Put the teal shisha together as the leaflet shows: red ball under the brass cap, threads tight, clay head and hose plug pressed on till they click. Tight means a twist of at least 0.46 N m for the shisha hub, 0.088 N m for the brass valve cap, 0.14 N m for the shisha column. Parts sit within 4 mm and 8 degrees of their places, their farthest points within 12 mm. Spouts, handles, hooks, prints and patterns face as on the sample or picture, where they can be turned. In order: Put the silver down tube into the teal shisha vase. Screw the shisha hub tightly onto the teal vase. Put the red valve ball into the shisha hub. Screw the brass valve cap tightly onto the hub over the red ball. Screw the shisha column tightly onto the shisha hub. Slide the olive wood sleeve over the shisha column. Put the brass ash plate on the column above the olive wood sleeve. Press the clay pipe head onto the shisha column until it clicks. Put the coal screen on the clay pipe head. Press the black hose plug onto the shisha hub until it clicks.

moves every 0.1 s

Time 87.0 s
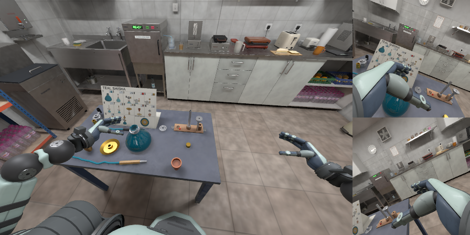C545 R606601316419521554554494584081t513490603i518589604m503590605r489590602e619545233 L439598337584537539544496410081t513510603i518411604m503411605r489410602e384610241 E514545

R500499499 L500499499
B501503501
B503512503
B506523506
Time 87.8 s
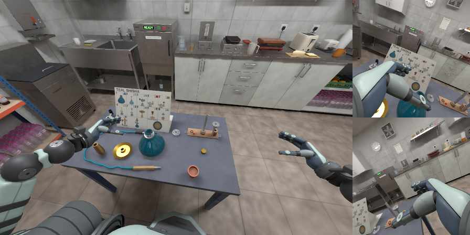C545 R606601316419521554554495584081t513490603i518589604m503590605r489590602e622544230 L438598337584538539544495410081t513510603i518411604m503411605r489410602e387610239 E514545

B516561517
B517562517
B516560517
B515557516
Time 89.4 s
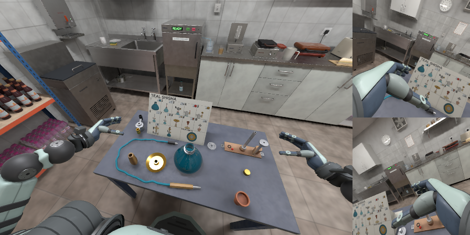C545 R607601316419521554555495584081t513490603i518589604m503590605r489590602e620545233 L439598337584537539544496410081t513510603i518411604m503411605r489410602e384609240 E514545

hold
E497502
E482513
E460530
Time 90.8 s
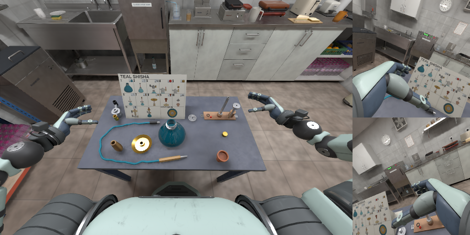C555 R584598341408521534533495594081t513490603i518589604m503590605r489590602e616542263 L416595322573538558564496423081t513510603i518411604m503411605r489410602e385607215 E500555

R508513510498500496500
R513521516497499494500
R516525520496499492500
R519528523496499491500
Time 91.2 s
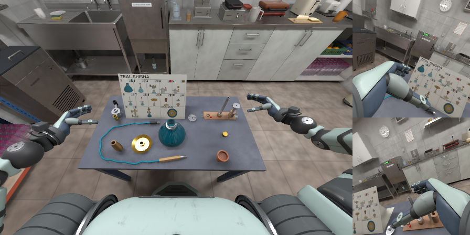C555 R590608349410532531531496595081t513490603i518589604m503590605r489590602e616547267 L415595322573538558564496423081t513510603i518411604m503411605r489410602e385607215 E500555

R520530524496499491500
R520531525495500491500
R519531525495500490500
R518529524496499490500
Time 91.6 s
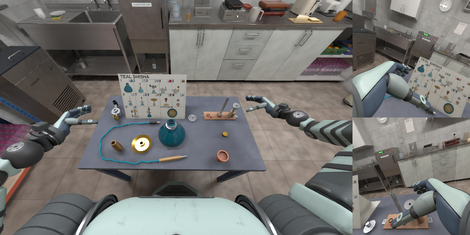C555 R599623360415546527529499596081t513490603i518589604m503590605r489590602e615557276 L416595322573538558564496423081t513510603i518411604m503411605r489410602e385607215 E500555

R517527521496499492500
R514522517497500493500
R510516512498500495500
R505507506499500497500
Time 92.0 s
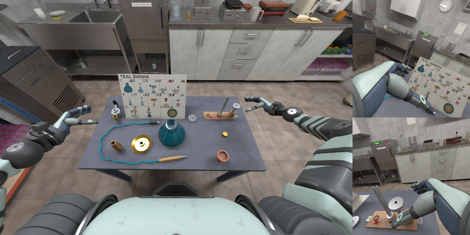C555 R604632367419555523528500596081t513490603i518589604m503590605r489590602e613568282 L415595321573538558564496423081t513510603i518411604m503411605r489410602e385607214 E500555

hold
hold
hold
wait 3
R500498499
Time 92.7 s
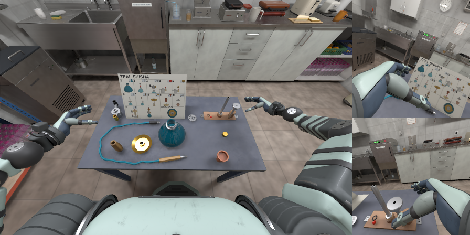C555 R604632367420555524528500596081t513490603i518589604m503590605r489590602e613568283 L416595321573538558564496423081t513510603i518411604m503411605r489410602e385607214 E500555

hold
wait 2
Rm500499500
Ri498500500m500487500r500493501
Ri497500500m500460488r500468497
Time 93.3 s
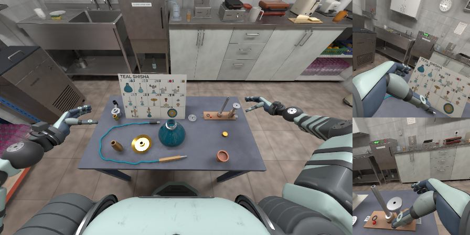C555 R604632367420555524528500596081t513490603i517589604m503586605r489588602e613568283 L416595321573538558564496423081t513510603i518411604m503411605r489410602e385607214 E500555

Ri496500500m501454471r501447475
Ri497500500m502466461r502456458
Rm502485470r501478462
Rm501496485
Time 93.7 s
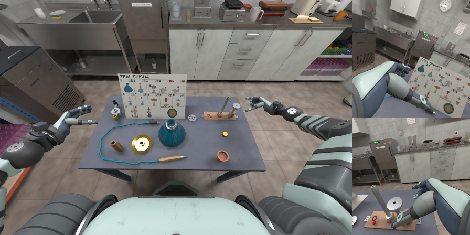C555 R604632367420555524528500596061t513490603i513589604m505538568r491534565e613568283 L416595321573538558564496423081t513510603i518411604m503411605r489410602e385607215 E500555

Rr501499494
Rr501500495
R495502500t500503501i500497501r500501496
R487507502t500505501i500496501
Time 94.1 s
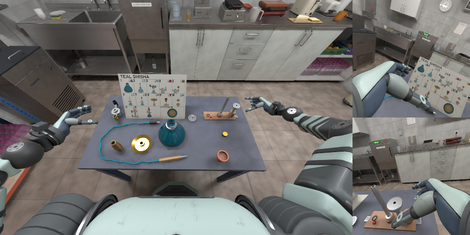C555 R604632367420555524528500596060t513490603i513588604m505537563r492533556e612568283 L415595321573538558564496423081t513510603i518411604m503411605r489410602e385607215 E500555

R482510504
R481511505t500504501i500495501
R483511504t500503501
R486509503t500512502i500487502m500500498r500500499
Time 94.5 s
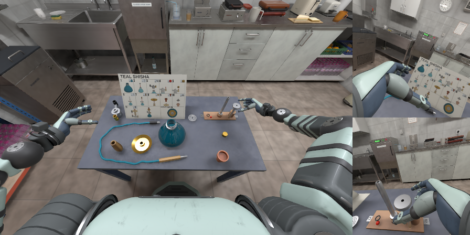C555 R596637369420555524528500596051t513495605i513582606m505537563r491534555e610569287 L416595321573538558564496423081t513510603i518411604m503411605r489410602e385607214 E500555

R490505501t500501500i500499500m500500499r501500500
Rt500501499i500501499r500500501
R499499500t500511500i500489500m500500499r500500499
Rt500497499i500501499m500500501r499500500
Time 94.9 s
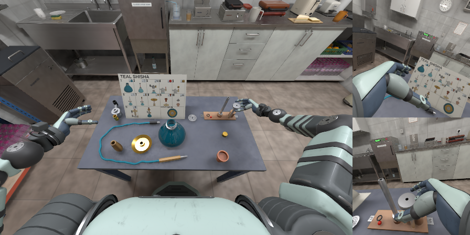C555 R594638370420555524528500596042t513502605i513576606m505537561r492534555e609569288 L416595321573538558564496423081t513510603i518411604m503411605r489410602e385607214 E500555

Rt500499500i499500500
R500499499t500497499i500503499r500500501
Rt500502499i500497499
hold
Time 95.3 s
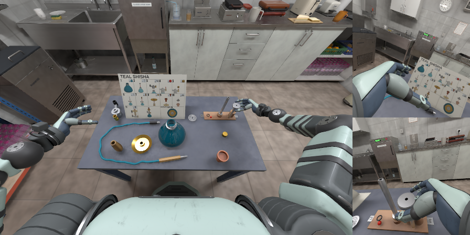C555 R594639370420555524528500596041t513502605i513575605m505537562r491534556e609570288 L416595321573538558564496423081t513510603i518411604m503411605r489410602e385607214 E500555

Rt500504500i500495500
Rt500505500i500493500
hold
Rt500504500i500495500
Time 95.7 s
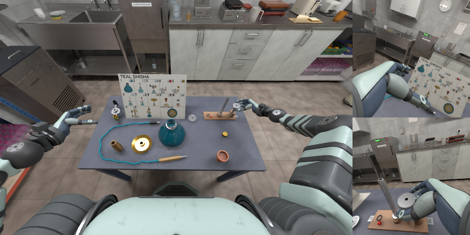C555 R594639370420555524528500596033t513507604i513567605m505537563r491534556e609570288 L416595321573538558564496423081t513510603i518411604m503411605r489410602e385607214 E500555

Rt500504500i500495500
Rt500504500i500495500
Rt500501500i500499500
Rt500508499i500492499m500500499r500500499
Rt501517498i502484497m500500497r500500497
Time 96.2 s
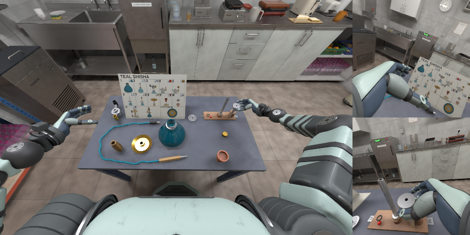C555 R594638370420555524528500596028t513510604i513564605m505537562r491534555e609570288 L416595321573538558564496423081t513510603i518411604m503411605r489410602e385607214 E500555

Rt501522496i502479495
Rt501521497m500500497
R500493499t501523496i502478494m500500497r500500498
R500483499r500500498
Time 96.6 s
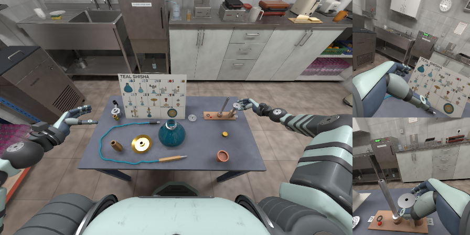C555 R594637370420555524528500596027t512511604i512564605m505537558r491534552e609569287 L416595321573538558564496423081t513510603i518411604m503411605r489410602e385607214 E500555

R499474499m500500497r500500498
R499469498
R497467497m500500498r500500498
R494466497500499500500m500500498
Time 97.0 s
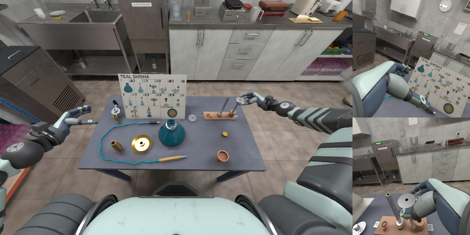C555 R593624370420555524529500596027t512511604i511563605m505537555r491534550e609558285 L416595321573538558564496423081t513510603i518411604m503411605r489410602e385607214 E500555

R484468493500498500500
R469473487500496500500m500501498r500501498
R458475483500495500500
R454476481500494500500
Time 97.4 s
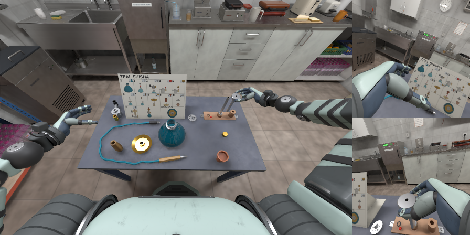C555 R579612364419555519523500597027t512511604i511563605m505538553r491535548e606544281 L416595321573538558564496423081t513510603i518411604m503411605r489410602e385607214 E500555

R454478481500494500500
R453481482500494500500r500501499
R452483483500493500500
R451485484500493500500
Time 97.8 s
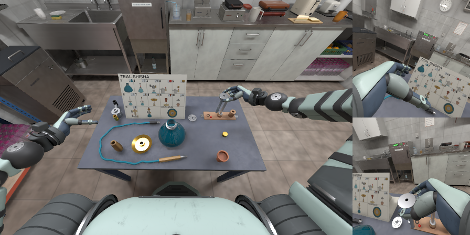C555 R558604357417555512514500599027t512511604i511563605m505538553r491536547e599532280 L416595321573538558564496423081t513510603i518411604m503411605r489410602e385607215 E500555

R451486484500493500500
R451487484500492500500
R451489484500492500500
R451489484500492500500
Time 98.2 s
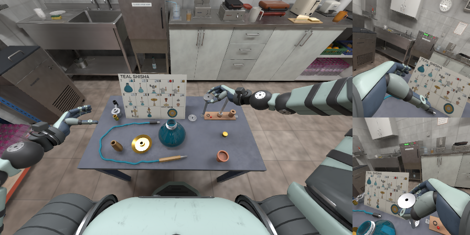C555 R536599350417555502503500600027t512511604i511563605m505538553r491536547e590525280 L416595321573538558564496423081t513510603i518411604m503411605r489410602e385607215 E500555

R451488484500491500500e474488506
R452487485500491501500
R451487485500491501500
R451487485500490500500
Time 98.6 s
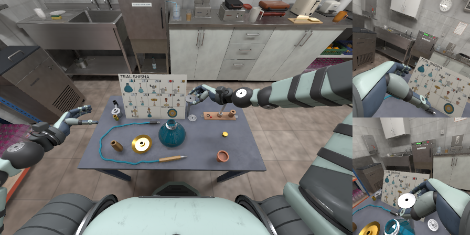C555 R514594343417555491489500599027t512511604i511563605m505538553r491536547e579520282 L416595321573538558564496423081t513510603i518411604m503411605r489410602e386607214 E500555

R453491485500489500500
R454496485500489500500
R464503487500491500500
R478511492500493500500
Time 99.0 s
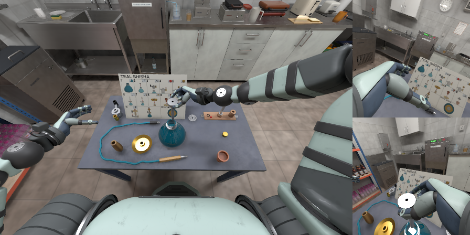C555 R496594337420555478474500597027t512511604i511563605m505538553r491536547e569519285 L416595321573537558564495423081t513510603i518411604m503411605r489410602e386607214 E500555

R490512495
R498506498500499501500
hold
hold
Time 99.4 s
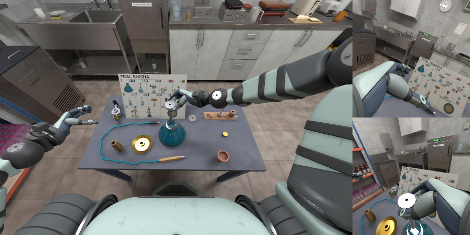C555 R494597337420555476472500596027t512511604i511563605m505538553r491536547e567521288 L416595321573538558564496423081t513510603i518411604m503411605r489410602e386607214 E500555

hold
hold
hold
R503500499
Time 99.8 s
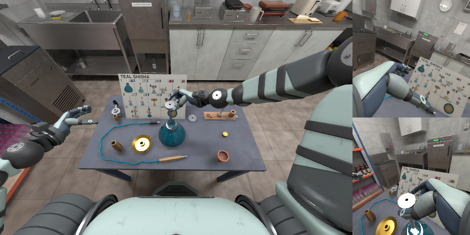C555 R495597337420555477472500596027t512511604i511563605m505538553r491536547e568521288 L416595321573537558564496423081t513510603i518411604m503411605r489410602e386607214 E500555

Rt500522496
hold
hold
R501504499
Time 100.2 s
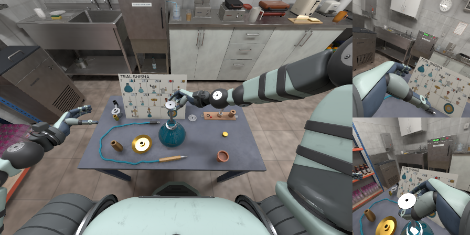C555 R495597337420555477472500596027t510511604i511563605m505538553r491536547e568521288 L416595321573537558564496423081t513510603i518411604m503411605r489410602e386607214 E500555

R501509499
R502511500
R502511500t503522496i504477494
R501511499
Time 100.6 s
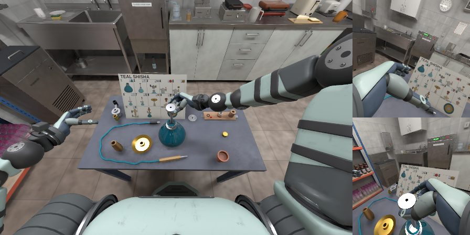C555 R495602337420555477472500596027t510511604i512563605m505538553r491536547e568525291 L416595321573537558564496423081t513510603i518411604m503411605r489410602e386607214 E500555

R501513498
R501518499
R501523499
R501524499
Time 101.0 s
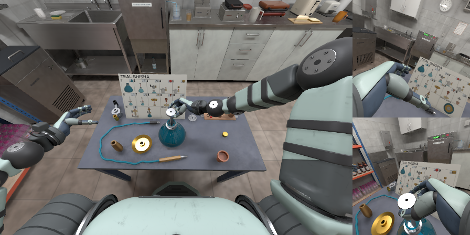C555 R495611337420555476472500596027t510511604i513563605m505538553r491536547e568530296 L416595321573537558564496423081t513510603i518411604m503411605r489410602e386607214 E500555

R501524499
R501525499t504523496i502478494
R501525498500500499500
R501524498
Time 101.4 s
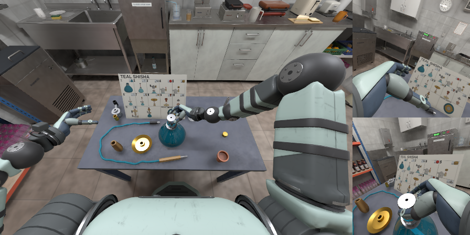C555 R495623337420555476472501596027t512511604i512563605m505538553r491536547e567539302 L416595321573537558564496423081t513510603i518411604m503411605r489410602e386607214 E500555

R501522499
R501518499
R501514499
R501510499
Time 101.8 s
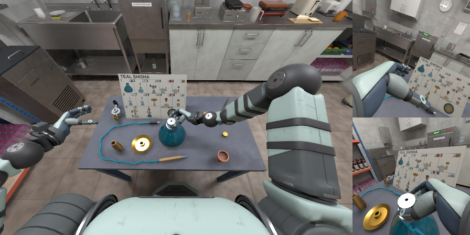C555 R495630337420555476472501596027t512511605i512563605m505538553r491536547e567546306 L416595321573537558564496423081t513510603i518411604m503411605r489410602e386607214 E500555

R501508499
hold
hold
hold
